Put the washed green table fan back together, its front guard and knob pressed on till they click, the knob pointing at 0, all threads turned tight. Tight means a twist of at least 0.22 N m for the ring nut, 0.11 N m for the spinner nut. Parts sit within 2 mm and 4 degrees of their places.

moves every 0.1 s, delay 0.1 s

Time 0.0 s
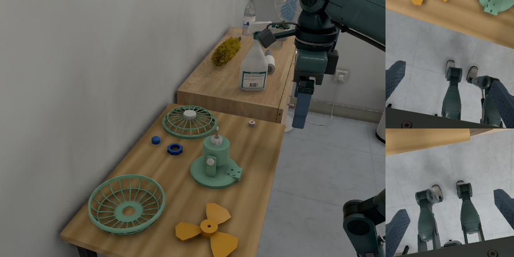C534 R593580466500600500527500596110e639535525 L553584389499600500528501596110e593541326

hold
B503501499
B512504495
B524509489
B536513484
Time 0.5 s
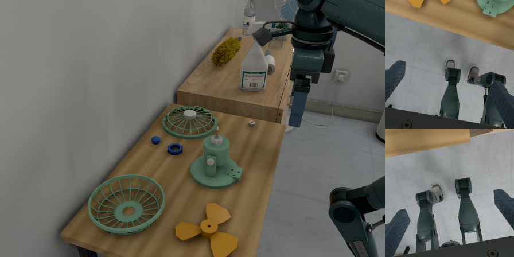C534 R591580467500600500528500596110e637535525 L550584390499600500529501596110e591541327

B546516480
B553519476
B557520474
B560521473
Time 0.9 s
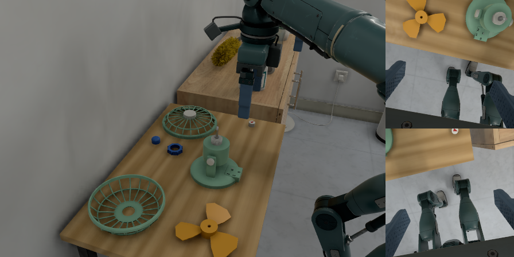C534 R572580472500600500534500594110e624535526 L527584397499600500535501594110e566541331

B561521473
B558520474
B554519475
B546516479
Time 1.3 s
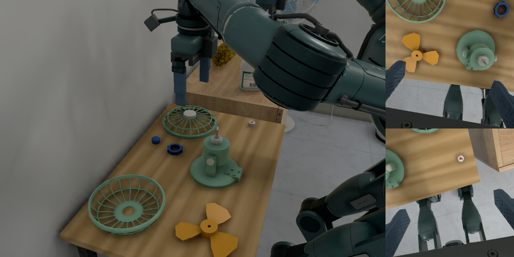C534 R549580479500600500541500591110e606535530 L498584409499600500542501591110e532541340

B537513483
B526509488
B514505493
hold
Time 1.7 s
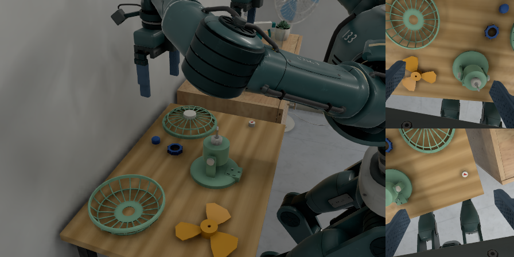C534 R537580485501600500546500589110e594535533 L482584417499600500547501589110e510541347

hold
hold
hold
hold
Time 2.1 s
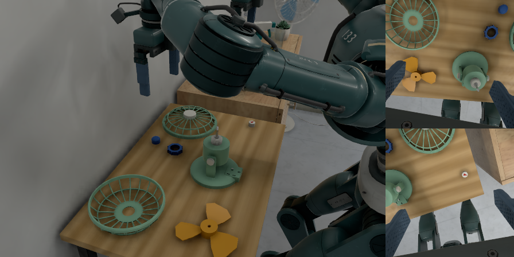C534 R537580485500600500546500589110e594535533 L483584417499600500547501588110e509541348

hold
hold
R504515501501494502460 L497516498500500500460
R508533503502487505460 L494533496500500500460
R511548505502481507460 L491549494500500500460
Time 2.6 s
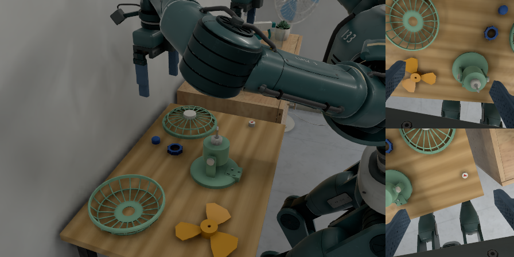C534 R538582485499600500543500590105e594537534 L482586417499600500547501588109e509542347

R513557505503477508460e515527519 L489557493500500500460
R515562505502475509464e519530519 L488562492500500500460
R515562504501475510500e522533519 L488562491500500500460e496521497
R516563504500475510500e523536517 L488562492500500500460e496521501
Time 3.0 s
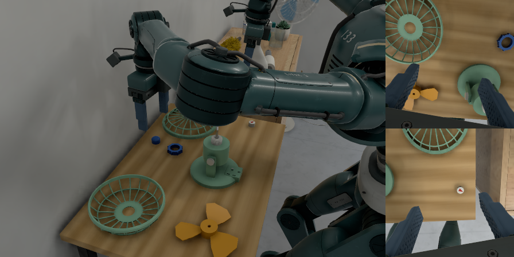C534 R544606487487599501512500599069e601548542 L478610414499600500547501588073e507552345

R516563504500475509500e525536515 L489558492500500500467e496521502
R514560503499476509500e525535511 L492544494
R513557502498478508500 L494530496
R511545502498482506500 L497515498
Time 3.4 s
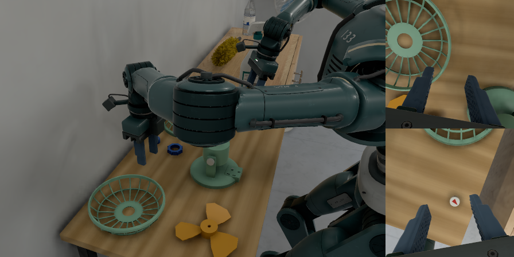C534 R550633488474596493475500597051e611564548 L473634411500600499547501588037e505560346

R507532502499488505500 L499506499
R502515501499494503500
hold
hold
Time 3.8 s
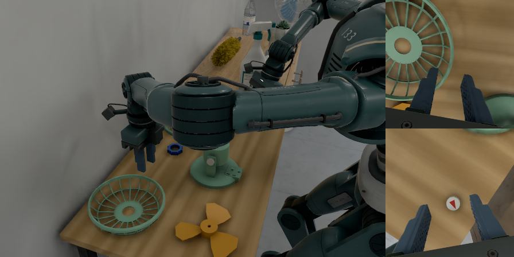C534 R554647488469594485456500590051e618572550 L472638410500600500547501588031e504561346

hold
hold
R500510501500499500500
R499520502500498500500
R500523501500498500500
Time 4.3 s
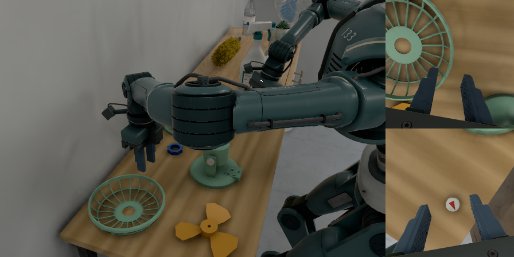C534 R553648488469594484456500590051e618572550 L472638410500600500547501588031e504561346

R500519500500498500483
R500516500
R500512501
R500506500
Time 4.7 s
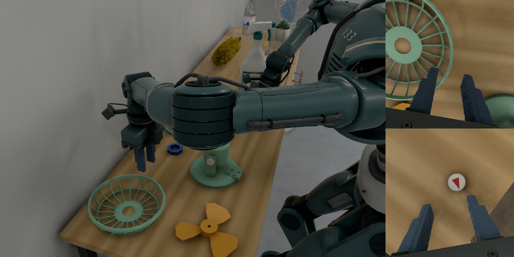C534 R553657489470594483453501588040e616576549 L472638410500600500547501588031e505561346

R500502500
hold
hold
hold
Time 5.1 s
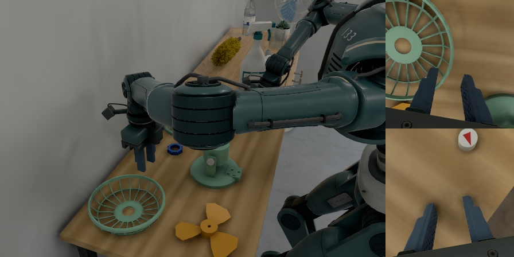C534 R553659489470594483453501588034e616577549 L472638410500600500547501588031e505561346

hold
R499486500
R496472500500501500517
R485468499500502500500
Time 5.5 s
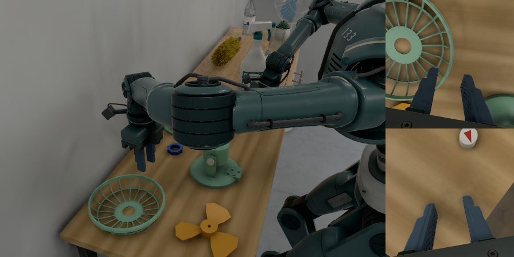C534 R553655489469594483453501589034e616576549 L472638410500600500547501588031e504561346

R472472499500503500500e480483497
R459480499500503500500
R453488498500503500500
R462499498500503500500
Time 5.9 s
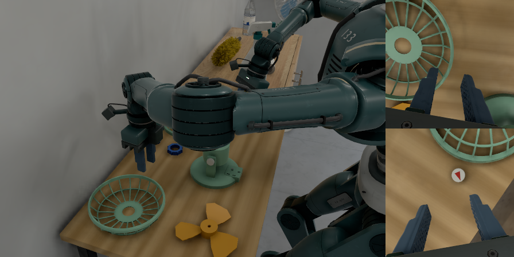C534 R542645488469594485457500590051e609570548 L472638410500600499547501588031e505562346

R475507499
R489507500500501500500
hold
hold
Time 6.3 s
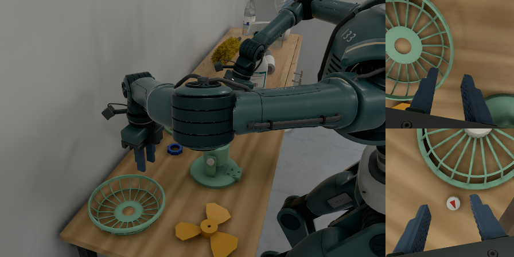C534 R530646488469594486459501591051e599571544 L472638410500600500547501588031e505561346

hold
R500500500
R500502500
R500510501
R500520502
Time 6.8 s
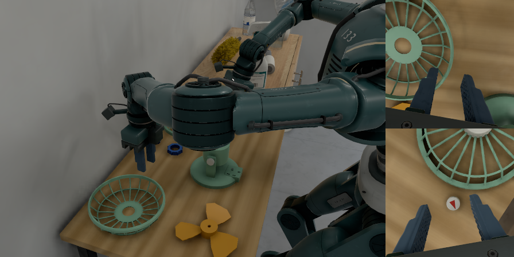C534 R530647488469594486459500591051e600571544 L472638410500600500547501588031e505561346

R500523502
R500521501500500500483
R501517500
R501513500
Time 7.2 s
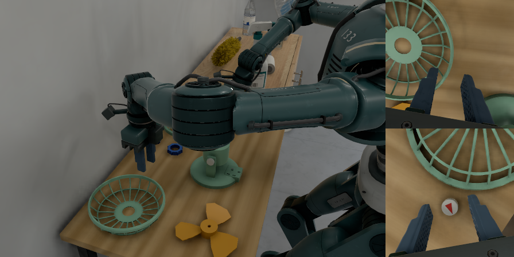C534 R530655489469594486459501591047e599575544 L472638410500600500547501588031e505562346

R500507500
hold
R500500500
hold
R500500500500500500465
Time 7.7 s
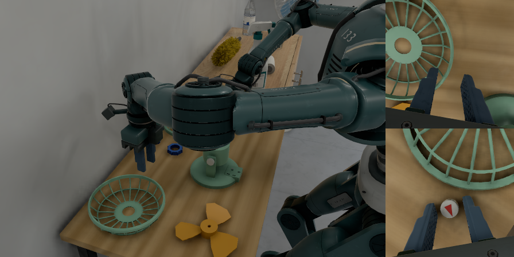C534 R531659489469594486459501591034e598577543 L472638410500600500547501588031e505561346

hold
hold
hold
R500498500500501500500
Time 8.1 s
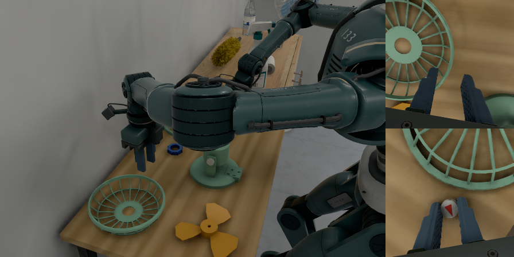C534 R531659489469594486459500591020e598577543 L472638410500600500547501588031e505561346

R500488497500502500500
R501476493500505500500
R502468481500510500500
R504465467500515500500e480486491
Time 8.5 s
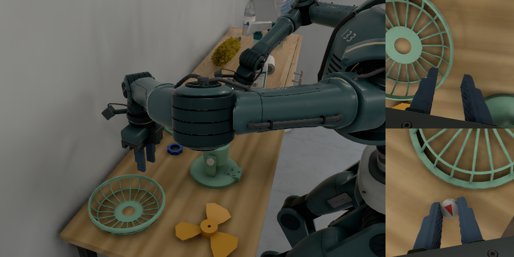C534 R531653487468594487463501593020e598575543 L472638410500600500547501588031e505561346

R504465456500517500500
R505466450500519500500
R506469448500520500500
R506472445499520501500
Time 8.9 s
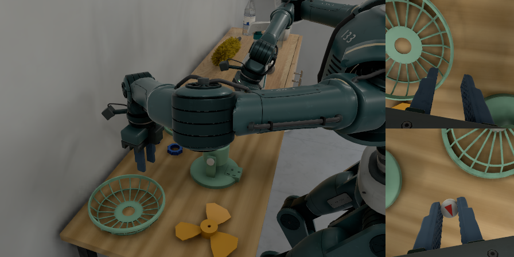C534 R533637468466594497490500600020e586570537 L472638410500600500547501588031e505562346

R505478444499519500500
R504483443499519500500
R502491441499519500500
R501501443499519500500
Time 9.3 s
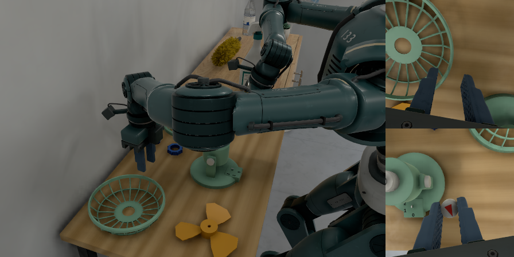C534 R535628444466594506519500598020e567568517 L472638410500600499547501588031e505562346

R498515453499517500500
R495527465500515500500
R493535478500514500500
R492537489499512501500
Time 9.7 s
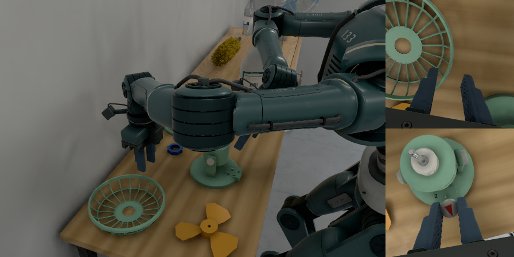C534 R533636425470594515542499591020e556572493 L472638410500600499547501588031e505562346

R493532497499510501500
R495523500500507500500
R497511501500503500500
hold
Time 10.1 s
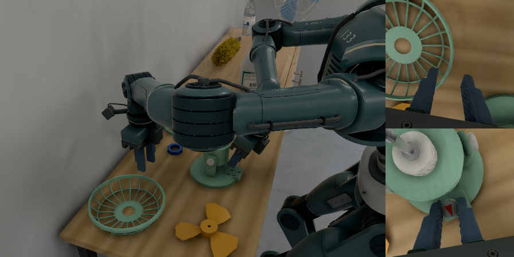C534 R530648424471594519554500584020e555580486 L472638410500600500547501588031e505562346

hold
hold
R499506502500499500500
R498512503500498500500
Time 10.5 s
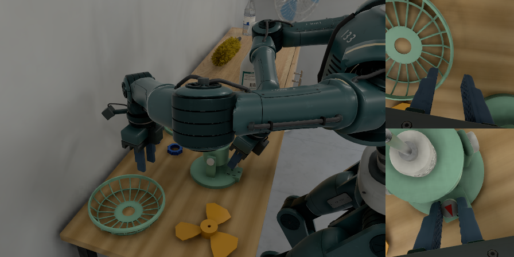C534 R530648424471594518554500584020e555580486 L472638410500600500547501588031e505562346

R499513503500498500500
R500511501500498500500
R500510500
R500509500
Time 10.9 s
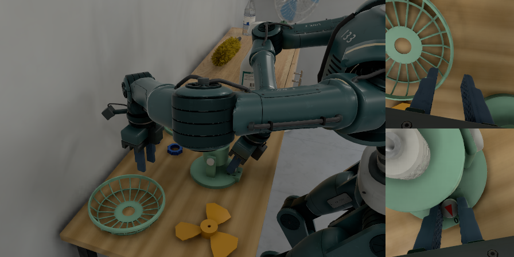C534 R530653425470594517552500586020e556582487 L472638410500600500547501588031e505562346

R500510500
hold
hold
R500504500
R500499500
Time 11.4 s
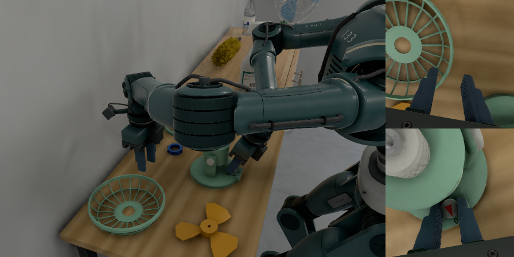C534 R530653425470594518552500586020e556583487 L472638410500600500547501588031e505562346

hold
R500498500
hold
hold
L500510501
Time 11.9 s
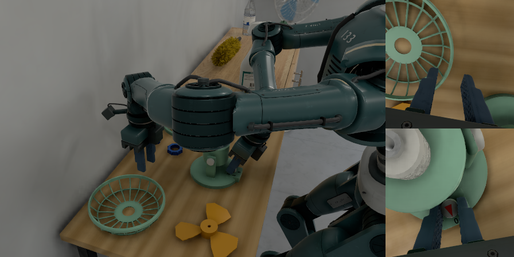C534 R530653425471594517551500586020e556582487 L472638410500600500547501588031e505562346

L500521501
L500524500
L500522500500500500487
L500517500
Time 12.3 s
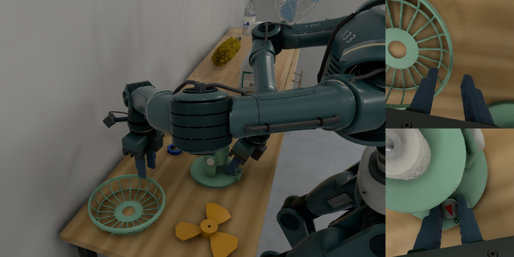C534 R530653425471594517551500586020e556582487 L472644411500600500547500588031e504565348

L500513500
L500507500
hold
hold
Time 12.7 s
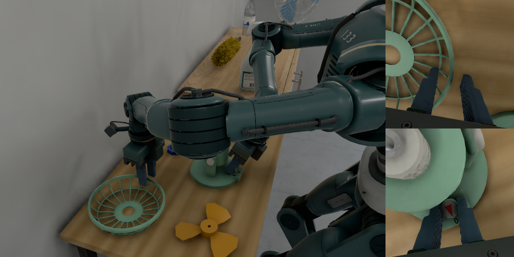C534 R530653425471594517551500586020e556582487 L472650411500600499547500588025e503567349

hold
hold
hold
R500500500
hold
hold
hold
R500500500
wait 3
R500500500500500500514 L500500500500500500482
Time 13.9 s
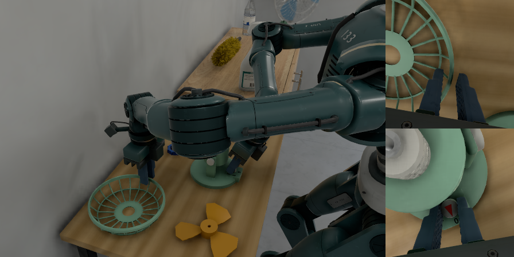C534 R530653425471594517552500586020e556582487 L472650411500600500547500588018e503567349

hold
hold
hold
R500497500
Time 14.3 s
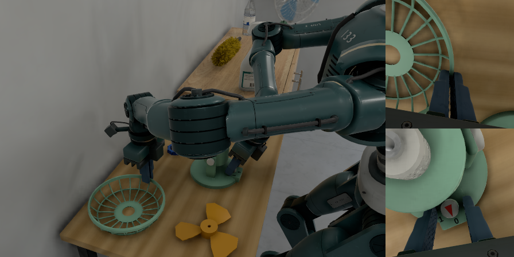C534 R530653425471594517552500586034e556582487 L472650411500600500547500588004e503567349

R500484500
R501469500
R501455500
R501447501499500499540
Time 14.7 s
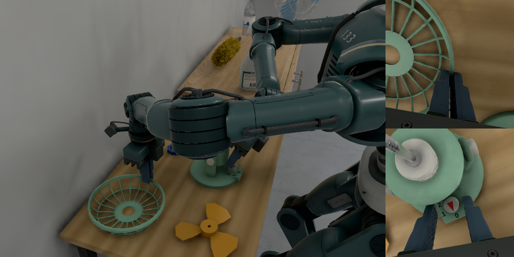C534 R530644425470594517552500586034e555579488 L472650411500600500547500588004e503567349

R502448505499499497500
R501454512498497496500 L500497500
R496462525498497496500 L503486501500502500500
R490469537498497496500 L508473503500505500500
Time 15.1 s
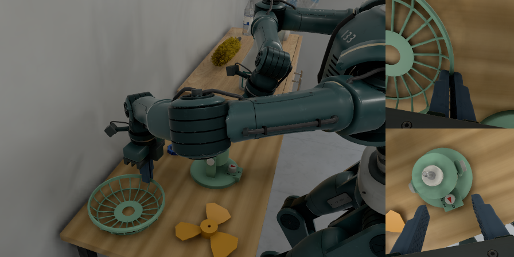C534 R530623429474595514549501587060e556568493 L472649411500600500547500588004e503567349

R485478547498497495500e517495543 L519463506500509500500
R480486553497497494500e520501543 L530459509500512500500
R478494556497497494500 L537459512499514500500
R478499556498496495500 L541460513499515500500
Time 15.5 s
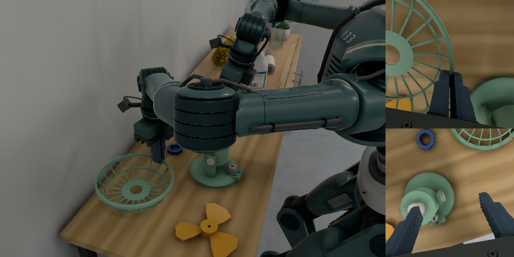C534 R523614449480598509545501589074e563564510 L482633414499600500559500580004e505561345

R478503555498496495500 L544460513500516499500
R477507555498496495500 L545462513500515499500e502481504
R477511555498496495500 L544464514500515499500e501480508
R477514555498496494500 L540468513500514499500e501481510
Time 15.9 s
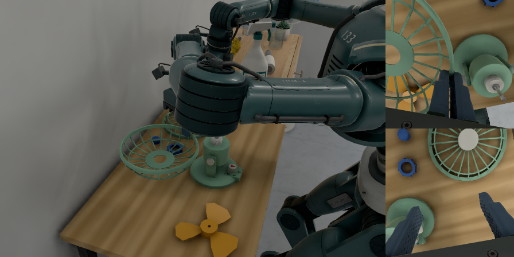C534 R515615470487599505541501591074e571566523 L498619418499600500574501567004e506554344

R478517553498497494500 L531476510500511499500
R478521551499497495500 L521484506500507500500
R480526546499496496500 L511493503
R484528537499496496500 L503498501500501500500
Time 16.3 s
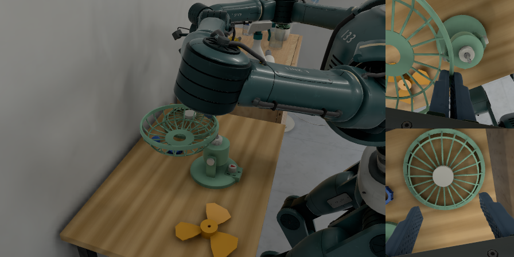C534 R504624496496600501535501594074e574570526 L513608423499600500584501554004e507548348

R490526523499498497500
R495520510500499498500
R498510502
hold
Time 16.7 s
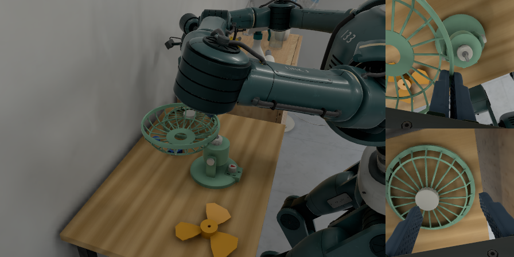C534 R500633505500600499533501594074e572575524 L513608423500600500585500553004e507547348

hold
R500500500
L502500502
L511499509
L520499516
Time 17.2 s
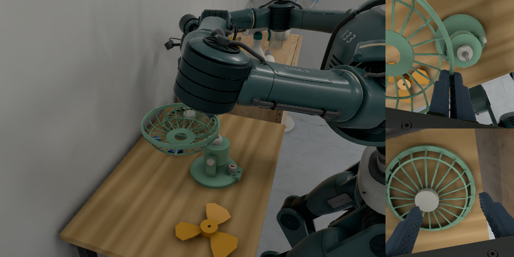C534 R500634505500600500533500595074e572575524 L513608423500600500585500553004e507547348

L526500520
L527501520
L527501520500500500500
L527501520e499491532
